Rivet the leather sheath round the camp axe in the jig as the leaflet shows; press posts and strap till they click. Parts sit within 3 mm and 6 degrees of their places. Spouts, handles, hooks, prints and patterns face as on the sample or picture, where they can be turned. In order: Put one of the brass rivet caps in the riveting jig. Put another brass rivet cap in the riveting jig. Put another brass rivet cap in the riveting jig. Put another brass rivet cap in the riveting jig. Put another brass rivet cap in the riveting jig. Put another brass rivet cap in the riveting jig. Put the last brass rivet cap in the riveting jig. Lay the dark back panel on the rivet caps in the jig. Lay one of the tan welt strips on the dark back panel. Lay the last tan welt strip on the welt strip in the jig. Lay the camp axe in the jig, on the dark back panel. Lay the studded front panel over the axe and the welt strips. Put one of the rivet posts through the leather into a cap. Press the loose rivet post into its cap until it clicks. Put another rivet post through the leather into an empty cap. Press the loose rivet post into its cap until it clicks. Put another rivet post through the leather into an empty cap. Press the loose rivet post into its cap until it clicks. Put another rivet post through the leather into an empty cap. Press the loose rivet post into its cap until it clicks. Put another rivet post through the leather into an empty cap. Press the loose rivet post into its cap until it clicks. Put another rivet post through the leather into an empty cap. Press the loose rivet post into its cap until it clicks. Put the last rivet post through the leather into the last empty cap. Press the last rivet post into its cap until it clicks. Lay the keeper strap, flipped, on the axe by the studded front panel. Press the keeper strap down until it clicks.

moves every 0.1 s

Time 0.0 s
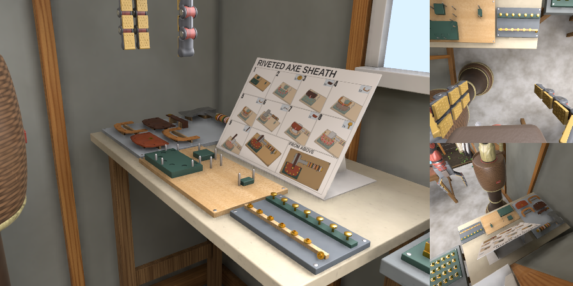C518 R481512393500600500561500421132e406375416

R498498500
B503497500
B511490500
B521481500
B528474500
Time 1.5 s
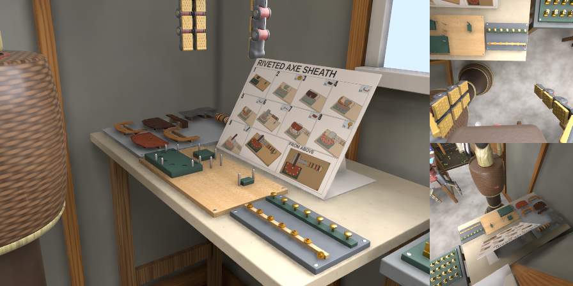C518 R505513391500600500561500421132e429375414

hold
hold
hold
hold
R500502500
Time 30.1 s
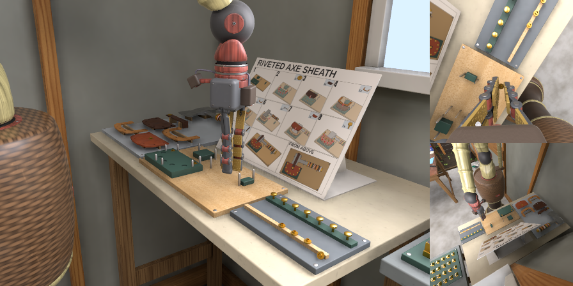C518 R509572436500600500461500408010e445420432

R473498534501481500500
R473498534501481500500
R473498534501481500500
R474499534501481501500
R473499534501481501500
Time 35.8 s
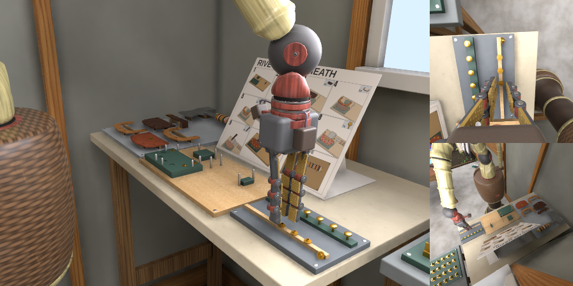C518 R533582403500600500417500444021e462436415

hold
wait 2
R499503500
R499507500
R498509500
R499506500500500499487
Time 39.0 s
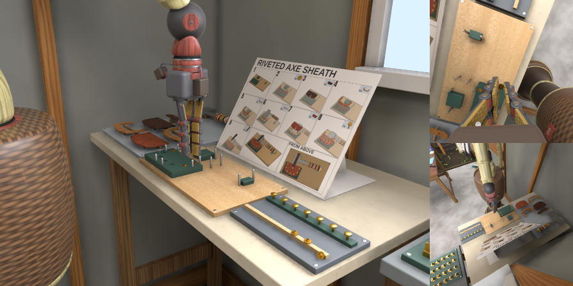C518 R485572461501600499444500417010e432415444

R470505534501494500500
R476508528501496501500
R486511518501498501500
R493511508
R497506502
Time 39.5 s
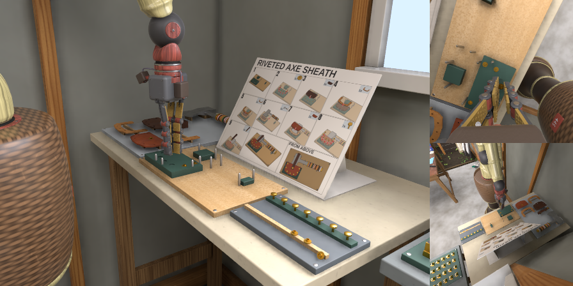C518 R475576473501600499450499413010e430416452

hold
R500499499
hold
R500499499
hold
R500498499
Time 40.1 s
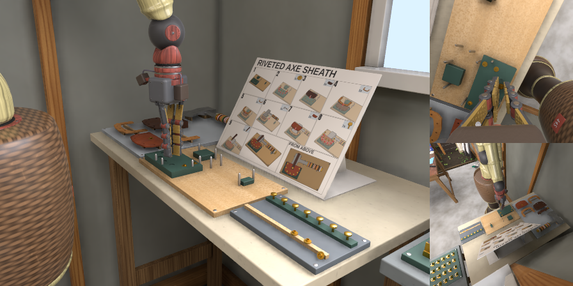C518 R475578474500600500450500413010e430417452

R501498498
hold
hold
hold
R499502500
R499505500
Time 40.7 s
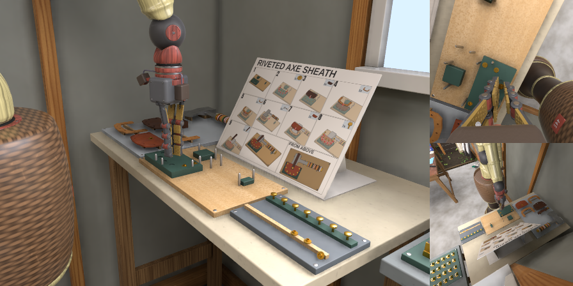C518 R475578474500600500450500413010e431417452

R500509500
R500511499
R499510499
R499506499501499500510
R499502499
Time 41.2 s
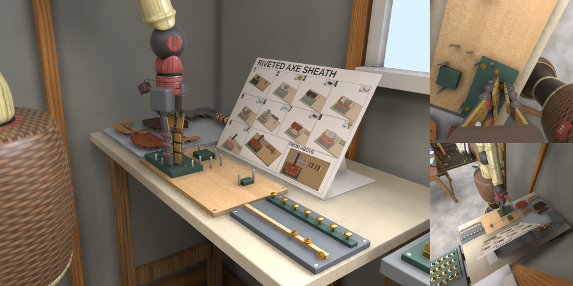C518 R475583474500600500451500413010e434420454

R499500499500500500500
hold
hold
hold
hold
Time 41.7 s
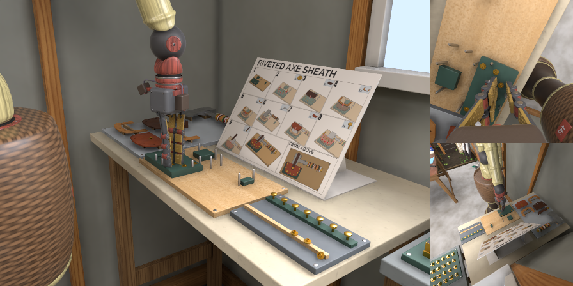C518 R475584474500600500451500413020e434421454

hold
R500493499
R500486499
R502478496
R505475490500501500500
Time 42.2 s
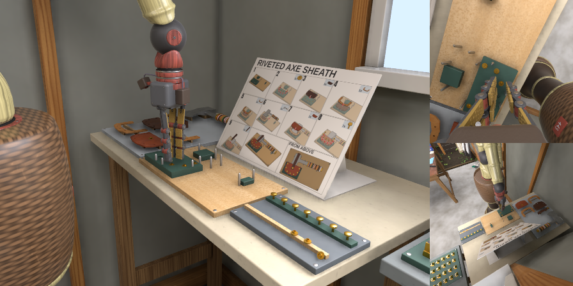C518 R476579473500600500451500413020e431417452

R515477480500503500500
R525484470500505500500
R532492462500506500500
R534497458500507500500
R534499457499507500500
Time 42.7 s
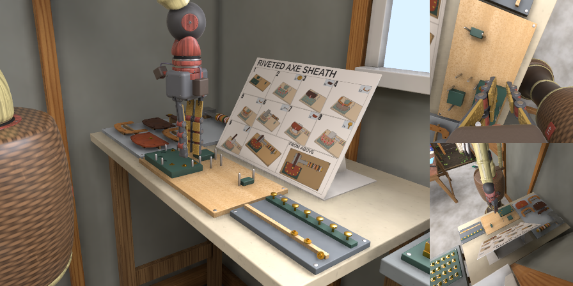C518 R489572457500600501443501418020e434415442

R533499457499507500500
R533499458499507499500
R533499458499508499500
R533499458499508499500
R533499458499507500500
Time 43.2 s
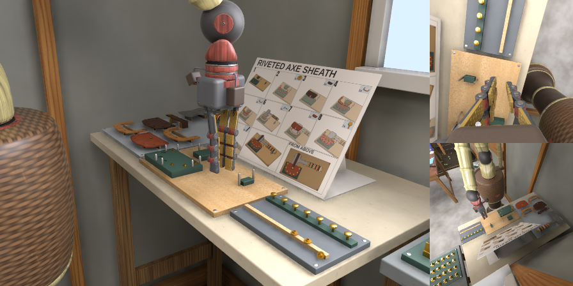C518 R507572434500600501432501427020e444420431

R533499458499507500500
R534499458499507499500
R533499458499507499500
R533499459499507499500
R532502459499507499500
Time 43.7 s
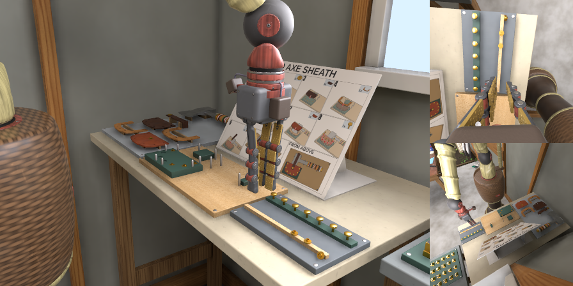C518 R523572414499600501424500435020e454427420

R531506461499507499500
R525513468499506499500
R518519477499504499500
R509519488499502499500
R503514496499501499500
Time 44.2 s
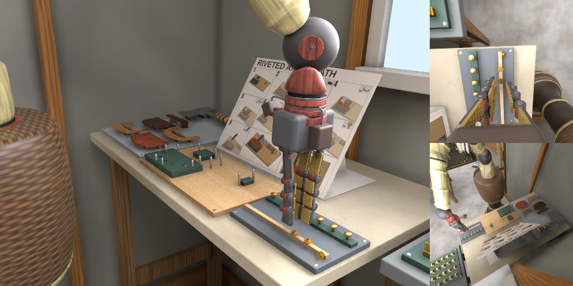C518 R537580396499600501418500443020e463438411

R499506500
hold
hold
hold
R499499500
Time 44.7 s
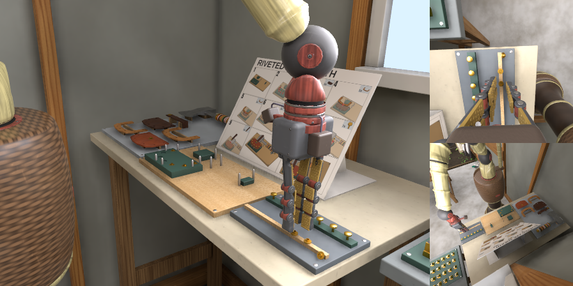C518 R537582396500600500417500444020e464439411

hold
R498498501
hold
R498498501
hold
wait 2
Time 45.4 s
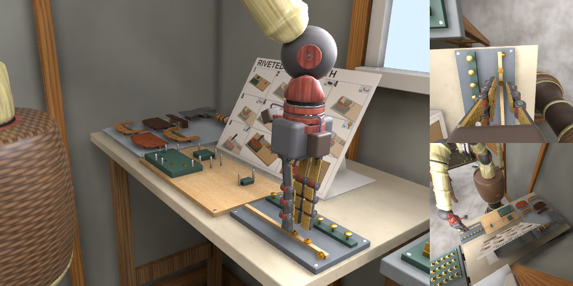C518 R537582396500600500417500444020e464439411

R499502500
R499506500
R498508500
R499506500500500500487
R498503500
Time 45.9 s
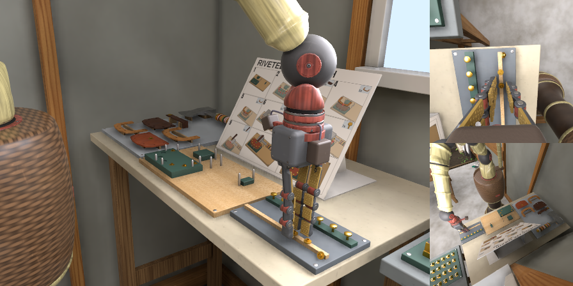C518 R537585396500600500417500444020e466441411

R498501500
hold
hold
hold
hold
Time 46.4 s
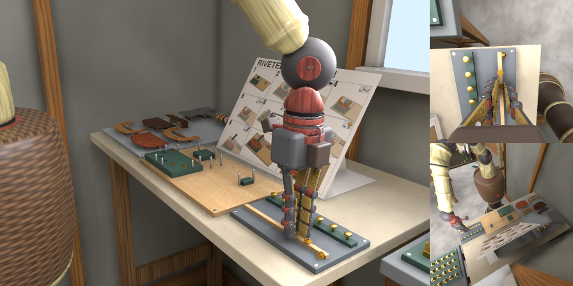C518 R537586396500600500417500444011e466441411

hold
hold
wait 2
R498497500
hold
hold
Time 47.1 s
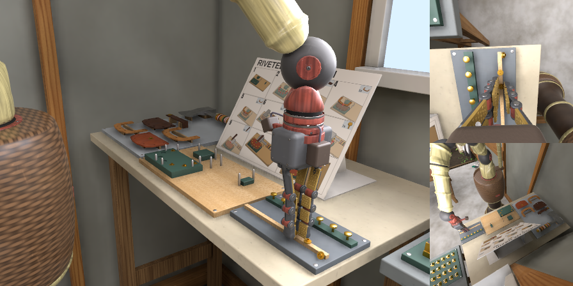C518 R537586396500600500417500444010e466441411

hold
R498492501
R497485502
R494474506
R489468513
